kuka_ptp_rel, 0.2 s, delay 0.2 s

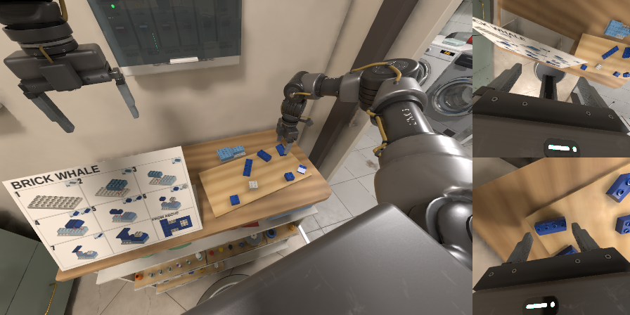R joints 99 49 -119 78 -69 10 42, 557 -467 54, 0 0 -100, -98 20 0, 77. L joints 156 -1 -146 96 -27 61 -172, 498 101 402, 0 0 -100, 0 -100 0, 110. Torso joints 744. Head -24 48. Camera 123 -33 599, 61 -27 -74, -41 -91 0

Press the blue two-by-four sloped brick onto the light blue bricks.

R: PTP_REL {A1 -0.55, A2 -0.14, A3 0.01, A4 -0.32, A5 0.42, A6 -0.15, A7 -0.08}
